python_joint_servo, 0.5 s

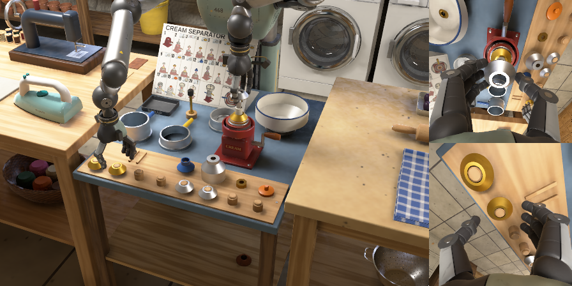R joints 91 10 -128 43 -64 28 -26, 687 -204 58, -2 0 -100, -91 42 2, 76, tips 0 -47 145, 23 45 146, 0 46 147, -23 45 146. L joints 124 31 -116 122 -69 22 1, 439 134 240, -2 0 -100, 100 6 -2, 54, tips 0 35 145, 23 -31 146, 0 -37 147, -23 -29 146. Torso joints 683. Base. Camera 1735 573 1010, -76 -31 -58, -37 93 -1
right.servo_j([1.595, 0.167, -2.226, 0.745, -1.124, 0.492, -0.455])
right.gripper.move(0.076)
right.move_thumb(0.000, -0.047, 0.145)
right.move_index(0.023, 0.045, 0.146)
right.move_middle(0.000, 0.046, 0.147)
right.move_ring(-0.023, 0.045, 0.146)
left.servo_j([2.164, 0.544, -2.027, 2.122, -1.199, 0.380, 0.020])
left.gripper.move(0.054)
left.move_thumb(0.000, 0.035, 0.145)
left.move_index(0.023, -0.031, 0.146)
left.move_middle(0.000, -0.037, 0.147)
left.move_ring(-0.023, -0.029, 0.146)
torso.move(0.683)
base.move(0.000, 0.000, 0.000)

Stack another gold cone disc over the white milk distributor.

right.servo_j([1.531, 0.129, -2.255, 0.659, -1.084, 0.510, -0.465])
right.gripper.move(0.070)
right.move_thumb(0.000, -0.045, 0.145)
right.move_index(0.023, 0.043, 0.147)
right.move_middle(0.000, 0.044, 0.147)
right.move_ring(-0.023, 0.042, 0.146)
left.servo_j([2.035, 0.508, -2.077, 2.096, -1.156, 0.251, 0.020])
left.gripper.move(0.040)
left.move_thumb(0.000, 0.028, 0.143)
left.move_index(0.023, -0.029, 0.146)
left.move_middle(0.000, -0.027, 0.146)
